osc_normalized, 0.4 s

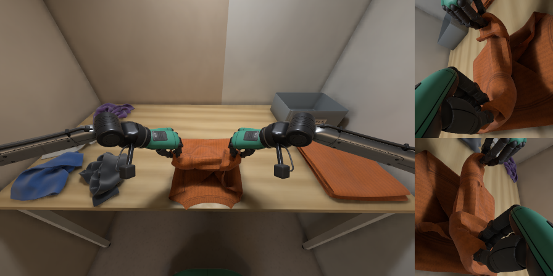R 470 -109 128, 31 -2 -95, 34 94 9, 1, tips 15 38 125, 21 55 126, 4 53 128, -12 47 121, -28 49 109. L 469 120 130, 31 2 -95, -34 94 -9, 0, tips 14 -39 125, 20 -55 126, 2 -52 127, -12 -47 121, -28 -49 110. Base. Head 0 34. Camera 145 0 500, 74 0 -67, 0 -100 0

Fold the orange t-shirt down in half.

[-0.160, -0.005, -0.156, -0.066, -0.162, 0.086, 1.00, 0.000, 0.000, 0.000, 0.000, 0.000, 0.000, 0.000, 0.000, 0.000, 0.000, 0.000, 0.000, 0.000, 0.000, 0.000, -0.161, 0.007, -0.157, 0.073, -0.174, -0.081, 1.00, 0.000, 0.000, 0.000, 0.000, 0.000, 0.000, 0.000, 0.000, 0.000, 0.000, 0.000, 0.000, 0.000, 0.000, 0.000, 0.000, 0.000, 0.000, 0.000, 0.000]
